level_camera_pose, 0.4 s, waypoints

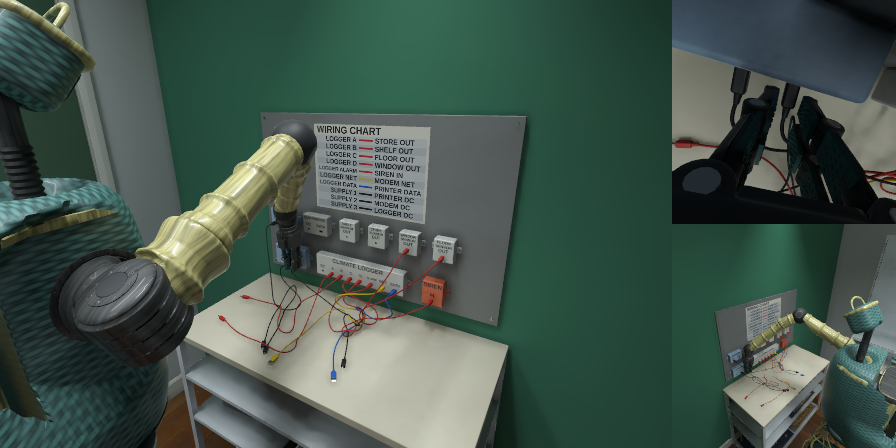R -182 639 1337, 6 99 10, 84 0 -54, 22. Camera 766, -1 34 94, 100 2 0
R454660584506599510584500446022

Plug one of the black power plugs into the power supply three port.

R454659583506599510584500446022
